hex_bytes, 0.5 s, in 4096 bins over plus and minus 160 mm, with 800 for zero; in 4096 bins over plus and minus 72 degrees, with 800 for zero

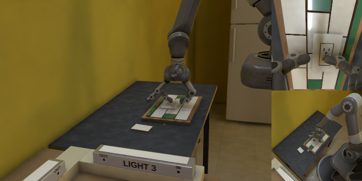R 162 425 1204, -3 100 1, -93 -3 35, 30, tips 0 -28 158, 30 122 160, 0 26 160, -30 122 160. Base. Camera 462, -1 29 96, 100 5 0

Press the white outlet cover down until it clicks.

7F893F818817801800C27800800800800800800800800800800800800800800800
